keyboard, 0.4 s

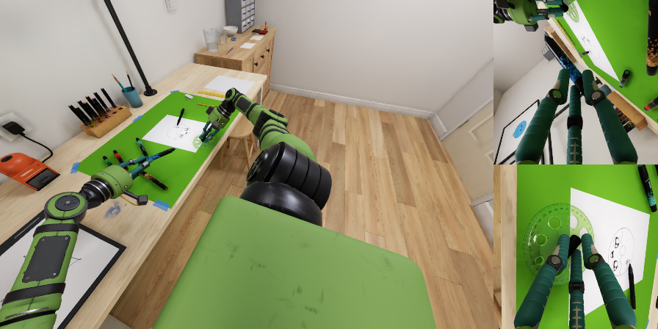R -201 525 583, -65 69 -32, -62 -72 -30, 18. L -346 433 358, 26 35 90, -22 93 -30, 19. Camera 550, 0 78 63, 100 0 0

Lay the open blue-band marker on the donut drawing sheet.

R> r1 z15 L> x19
